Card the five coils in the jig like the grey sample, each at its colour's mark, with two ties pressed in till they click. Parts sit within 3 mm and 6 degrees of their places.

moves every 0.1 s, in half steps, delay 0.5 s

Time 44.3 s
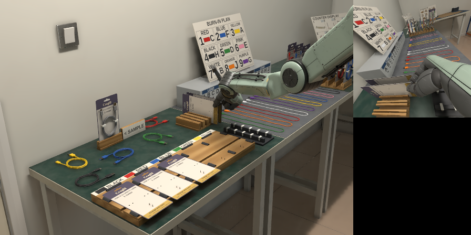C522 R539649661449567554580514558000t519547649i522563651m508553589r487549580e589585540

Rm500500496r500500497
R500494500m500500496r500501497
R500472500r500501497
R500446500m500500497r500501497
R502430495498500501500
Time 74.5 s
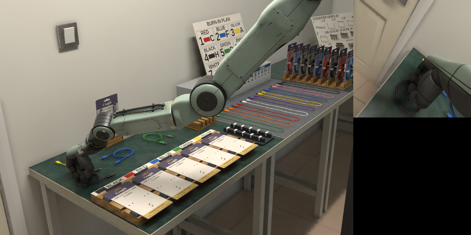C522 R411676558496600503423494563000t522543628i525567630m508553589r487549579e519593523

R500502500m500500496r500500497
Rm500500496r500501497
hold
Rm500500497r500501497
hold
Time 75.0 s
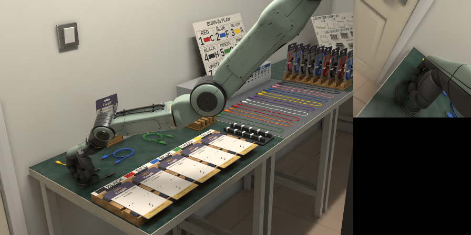C522 R411676558496600503423494563000t523545627i526566630m508553583r487549574e519593523

R500498500m500501498r500501498
R500474500
R500444500i501489494r500502499
R503426496500498500500
R511424490498494496500
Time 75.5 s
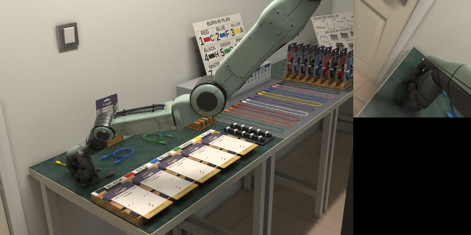C522 R411676558496600503423494563000t523545627i526566630m508553577r487550569e519593523

R521442476498482492500
R533468463496472488500
R538488456494468485500
R538496456494468485500
R540500455493468486500
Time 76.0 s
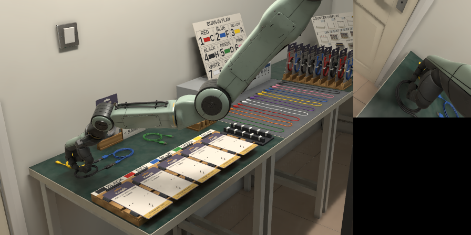C522 R412661557496600503422495562000t522545628i525566631m508554576r487552568e525597522

R540500455494466488500
R540502455495466489500
R539500458494466492500
R539500458495464494500
R537500458494464496500
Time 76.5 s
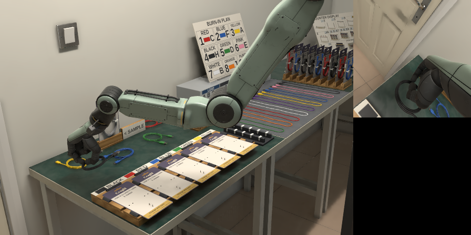C522 R422657547506600500408506540000t522545628i525566631m508554576r487552568e532602520

R538502460494464496500
R536500461495464498500
R536500461495466498500
R536502461495466498500
R536502461494464501500
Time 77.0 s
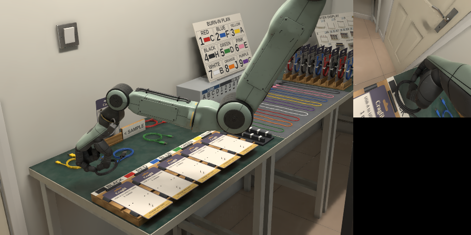C522 R433657534513599500401513507000t522545628i525566631m508554576r487552568e540606518

R536500461495464503500
R537500463494466505500
R535500464494466505500
R534500465495466507500
R534500465494466510500
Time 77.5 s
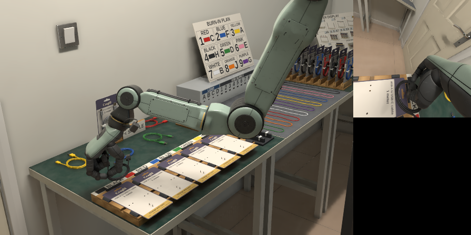C522 R444657522513599501406513470000t522545628i525566631m508554576r487552568e547609517

R536502466494466510500
R534502467496468509500
R534502467496468509500
R533508467493468508500
R524524476496476505500
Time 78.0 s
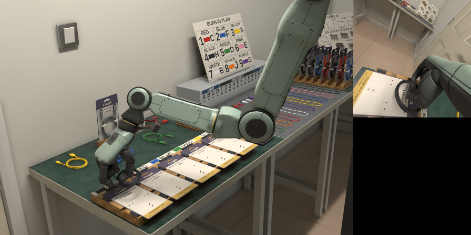C522 R453657513507600500418506443000t522545628i525566631m508554576r487552568e555612515

R513538486497486504500
R506528495
hold
hold
hold
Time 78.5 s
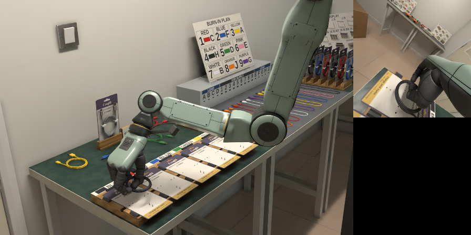C522 R462658504498600496439496421000t522545628i525566631m508554576r487552568e561613514

R499510498
R499520498
R499520498
R499514498
R500512500
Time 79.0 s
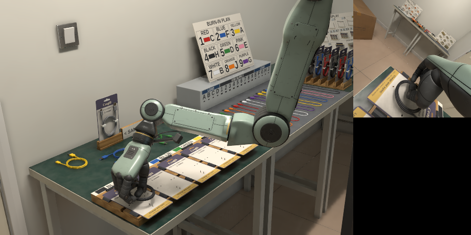C522 R463663502497600496443494418000t522545628i525566631m508554576r487552568e562613514

R502512499
R500508500
hold
hold
hold
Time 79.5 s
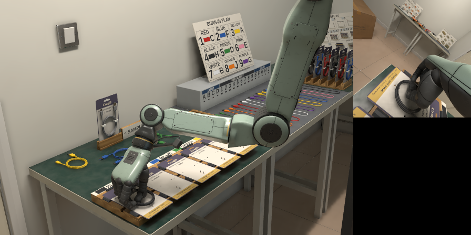C522 R463668502497600496443494418000t522545628i525566631m508554576r487552568e562613514

Rt501505498i501494496
Rt500501500i500499500
Rt500499500i500501500
hold
Rt500499500i500501500
Rt500499500i500501500
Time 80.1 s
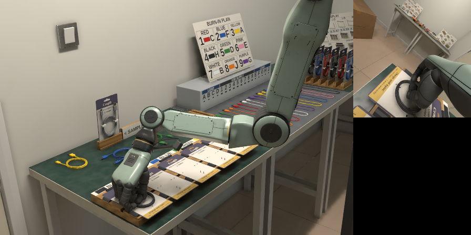C522 R463669502497600496443494418000t522544628i525566631m508554576r487552568e562613514

Rt500495500i499506500m500500501r500500501
Rt501491501i499510499m500499506r500498505
Rt500494500i499508499m500500507r500499506
Rt500498500i500503500m500500507r500499506
Rm500500507r500499506
Rm500499506r500498505
Ri500499500r500498504
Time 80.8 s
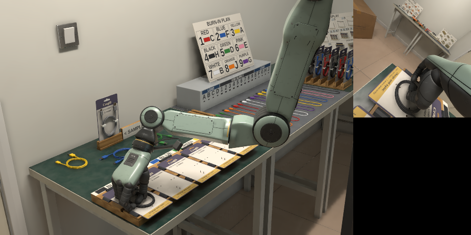C522 R463669502497600496443494418003t522540628i524571631m508554577r487552568e562613514

Rt500500501m500500502
R500484500
R500456500
R494440510501506497500t500501500
R480438526502516495500
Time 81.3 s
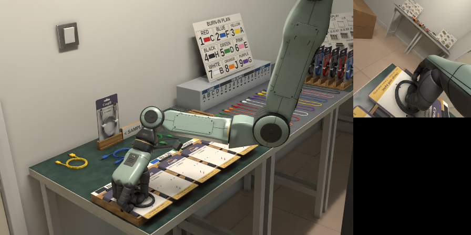C522 R463669502497600496443495418009t522536628i524576630m508552588r487549578e562613514

R466450540503524492500
R460466550503530489500
R458474553505534488500
R459474551505534488500
R459474551505534488500
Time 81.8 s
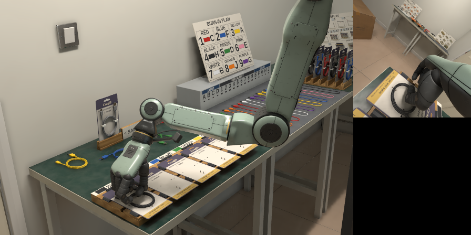C522 R462659504497600496440496420008t522537629i524576630m508553589r487548579e560613514

R458474553506534490500
R459476555504534491500
R458476553504534491500
R458474553505534493500
R457472556506534495500
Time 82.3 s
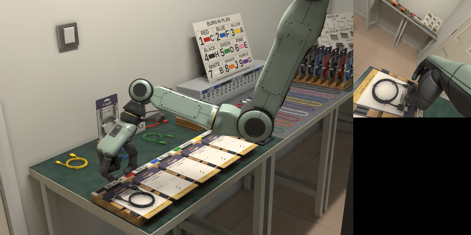C522 R451649518508600499418506442008t522537629i524576630m508553589r487548579e548609518

R457472556507534496500
R457474556506536499500
R458474558505536502500
R460472557505534502500
R459472555507534501500
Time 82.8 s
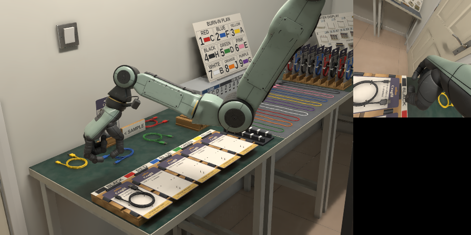C522 R439642533516599499405516473008t522537629i524576630m508553589r487548579e536603523

R457474556507536501500
R457474556506536504500
R458472558506534504500
R456472559507534505500
R457472560508534507500
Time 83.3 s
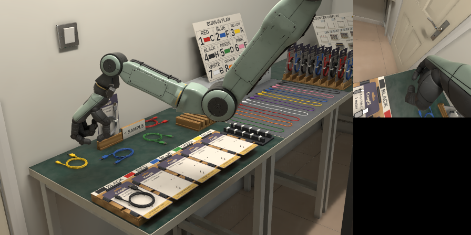C522 R428635549517598497402518507008t522537629i524576630m508553589r487548579e525596528

R457472560508534512500
R457470560509534513500
R456472559508534512500
R456472559508532512500
R456474559508532512500
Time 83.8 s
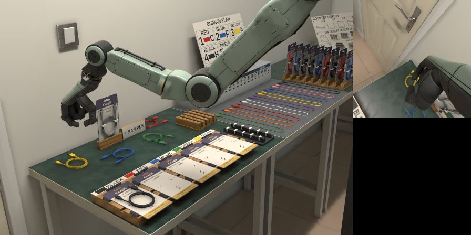C522 R415627566514599497410514541008t522537629i524576630m508553589r487548579e514586533

R456478559509534513500
R464496548508528512500
R477526530505516506500
R487534514504508503500
R495520503
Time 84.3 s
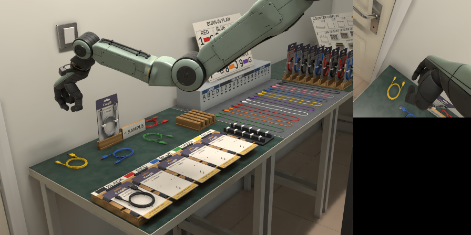C522 R403619583503600500427502569008t522537629i524576630m508553589r487548579e505573537

hold
R502500499501500502500
hold
hold
hold
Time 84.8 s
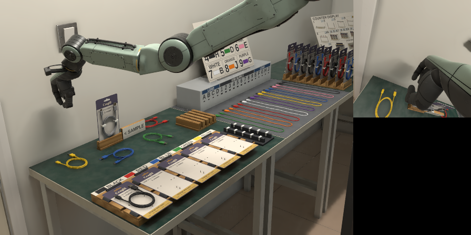C522 R395622593498600504441495581008t522537629i524576630m508553589r487548579e499564539

hold
R499506498e500508500
R500518500e500518500
R500530500e502530499
R500538500e502540499
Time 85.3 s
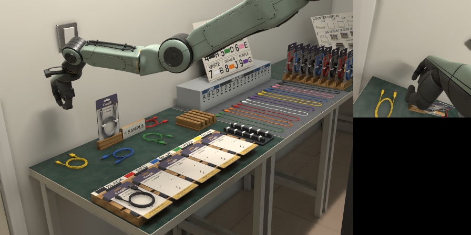C522 R395622593497600505442495581008t522537629i524576630m508553589r487548579e499565539

R500548500e502544499
R500556500e500542500
R500550500e500542500
R500542500e502544499
R500540500e502544499
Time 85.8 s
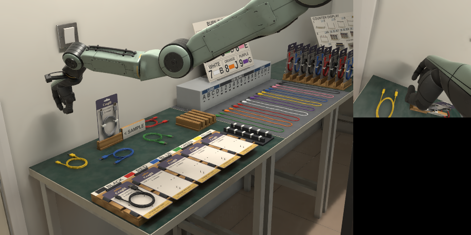C522 R395629593497600505442495581008t522537629i524576630m508553589r487548579e499571539

R500542500e500544500
R500540500e500544500
R500542500e500544500
R500544500e500544500
R500544500e500544500
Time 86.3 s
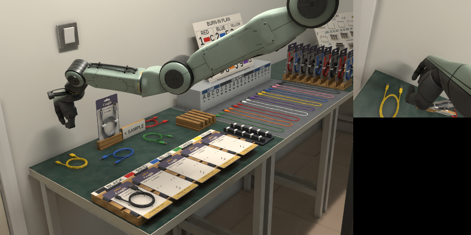C522 R395642592497600505442495581008t522537629i524576630m508553589r487548579e499583539

R500544500e500544500
R500542500e500544500
R500540500e502544499
R500534500e502544499
R500526500e502538499
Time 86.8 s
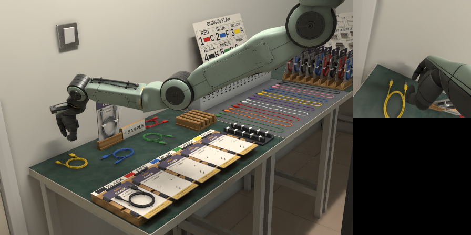C522 R395656592497600505442495581008t522537629i524576630m508553589r487548579e499596539

R500514500e500520500
hold
hold
hold
hold
